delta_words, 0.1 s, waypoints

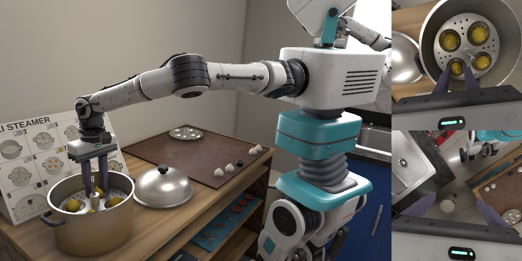R 610 162 1335, 0 100 0, -98 0 -20, 128. L -274 460 728, 0 100 0, -62 0 -78, 37. Base. Camera 558, 2 33 94, 100 -5 0

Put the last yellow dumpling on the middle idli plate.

R left 1 near 1 L up 1 open 9 B500500500
